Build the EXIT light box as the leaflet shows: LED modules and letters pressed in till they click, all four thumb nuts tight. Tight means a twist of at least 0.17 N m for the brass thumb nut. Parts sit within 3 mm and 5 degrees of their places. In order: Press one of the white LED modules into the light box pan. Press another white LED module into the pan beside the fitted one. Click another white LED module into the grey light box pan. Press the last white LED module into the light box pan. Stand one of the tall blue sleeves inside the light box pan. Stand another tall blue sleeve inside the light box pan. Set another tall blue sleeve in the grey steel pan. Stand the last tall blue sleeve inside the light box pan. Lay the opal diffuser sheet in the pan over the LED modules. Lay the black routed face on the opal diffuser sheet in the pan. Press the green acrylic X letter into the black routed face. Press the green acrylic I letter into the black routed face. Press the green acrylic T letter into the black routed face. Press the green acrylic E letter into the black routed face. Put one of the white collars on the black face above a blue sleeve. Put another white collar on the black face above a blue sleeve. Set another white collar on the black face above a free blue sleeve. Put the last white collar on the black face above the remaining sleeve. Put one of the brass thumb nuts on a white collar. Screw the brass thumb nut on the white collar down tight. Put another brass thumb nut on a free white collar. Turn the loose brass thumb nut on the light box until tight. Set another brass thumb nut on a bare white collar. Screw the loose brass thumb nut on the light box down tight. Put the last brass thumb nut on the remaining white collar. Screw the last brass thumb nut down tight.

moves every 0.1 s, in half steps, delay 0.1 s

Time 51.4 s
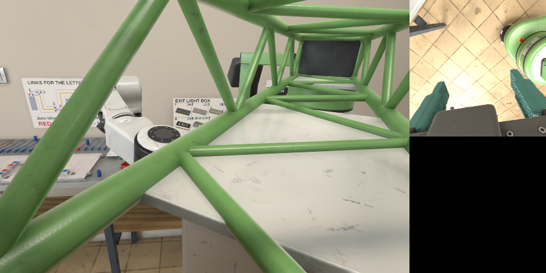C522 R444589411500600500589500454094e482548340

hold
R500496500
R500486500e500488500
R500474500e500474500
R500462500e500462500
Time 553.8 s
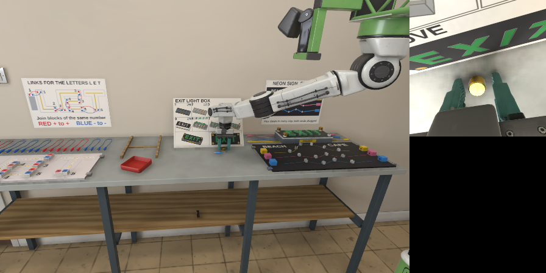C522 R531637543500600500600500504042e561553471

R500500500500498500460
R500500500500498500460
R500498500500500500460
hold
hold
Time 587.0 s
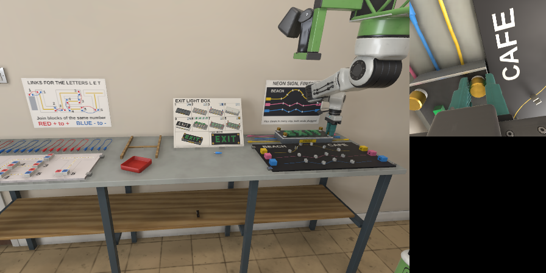C522 R702624581501600500494500400025e641548528

R500500500500614500500
R501500498500606500500
R500500497500570500500e498490503
hold
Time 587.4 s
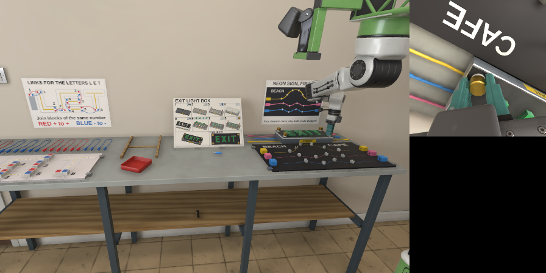C522 R702624581500600500424500435025e641547528

hold
hold
R500500497500502500510
R500500497500502500507
hold
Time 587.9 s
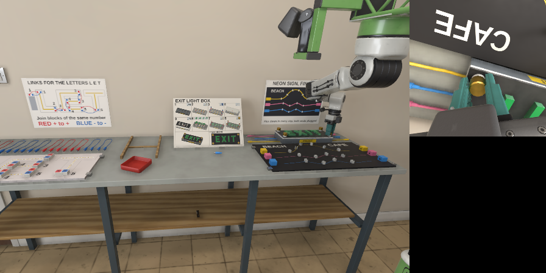C522 R702624581500600500417500445024e641546528

hold
hold
hold
R500492500
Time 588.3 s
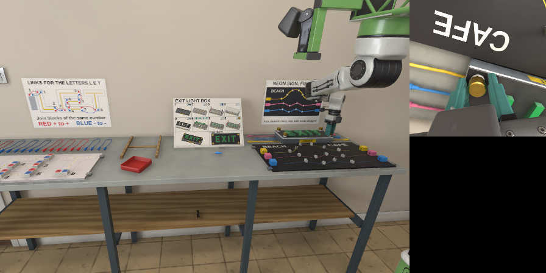C522 R702624581500600500416500445031e641546528

R500482500
R501468496
R501452488
R502442474500498500539
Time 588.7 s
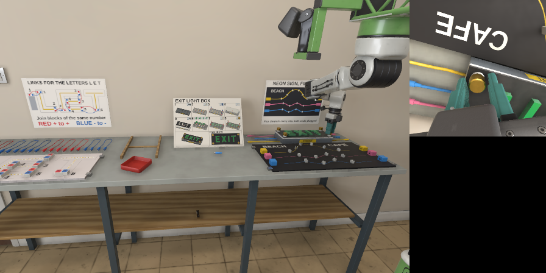C522 R702621581500600500416500445031e640545529

R505442456
R505448442499500502500
R507452433
R506456430
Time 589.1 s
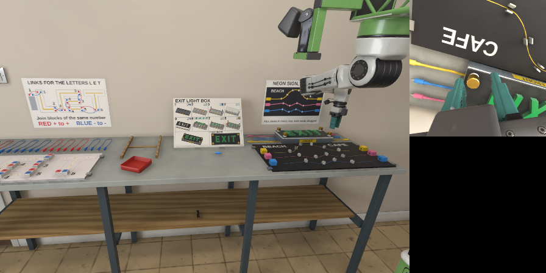C522 R703610574500600501417501445039e633541530

R507460433e473486500
R507468446e484488501
R504478464e492490501
R502488480
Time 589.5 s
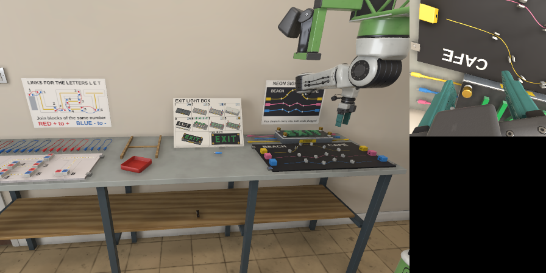C522 R704601559500600501417500445070e627538530

R500494490
hold
R500500500
hold
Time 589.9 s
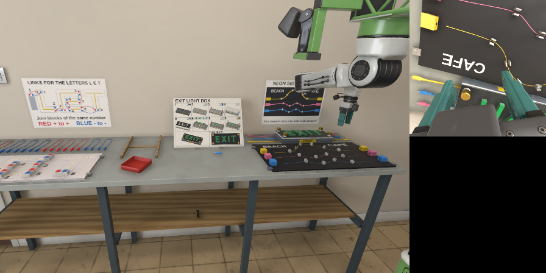C522 R704599556500600500417500445070e626537530

hold
hold
hold
hold
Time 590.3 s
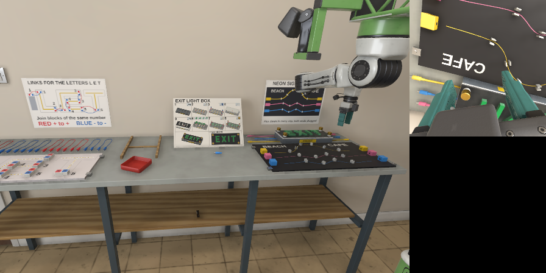C522 R704599556500600500417500445070e626537530

hold
hold
hold
hold
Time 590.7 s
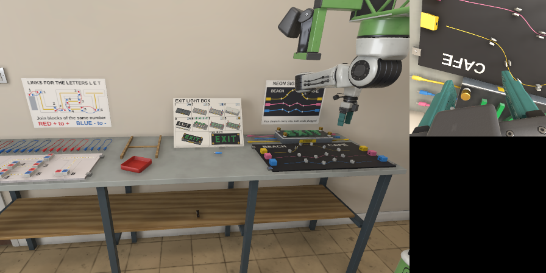C522 R704599556500600500417500445070e626537530

done
